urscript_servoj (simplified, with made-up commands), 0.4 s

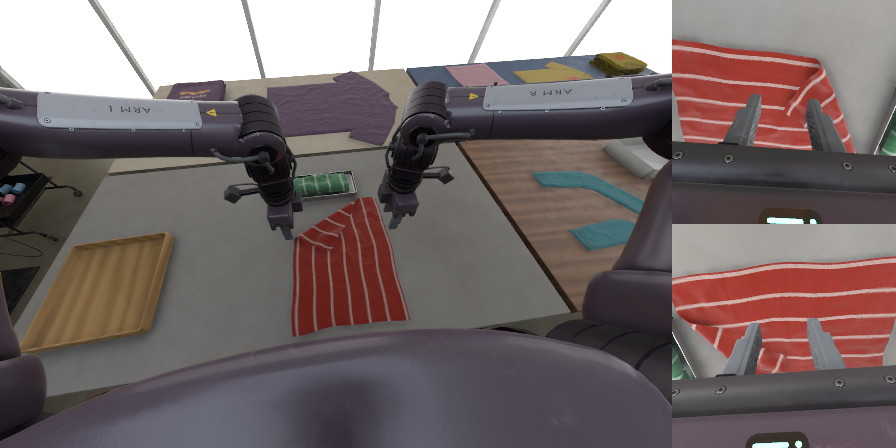R joints 114 45 -119 113 -73 11 66, 444 -206 982, 0 1 -100, -100 2 0, 44. L joints 110 22 -113 104 -71 14 79, 450 58 983, 0 1 -100, 100 -2 0, 44. Torso joints 761. Base. Head -8 56. Camera 126 -21 1460, 55 -7 -83, -14 -99 -1
right: servoj([1.9969, 0.7869, -2.0791, 1.9695, -1.2721, 0.1916, 1.1577])
right: rq_move(152)
left: servoj([1.9225, 0.3834, -1.9753, 1.8172, -1.2350, 0.2431, 1.3857])
left: rq_move(154)
set_torso([0.761])
set_base([0.000, 0.000, 0.0000])
set_head([-0.1393, 0.9786])

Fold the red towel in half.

right: servoj([1.9945, 0.7784, -2.0784, 1.9629, -1.2722, 0.1932, 1.1584])
left: servoj([1.9204, 0.3891, -1.9779, 1.8129, -1.2318, 0.2455, 1.3767])
set_base([-0.002, -0.013, -0.0261])
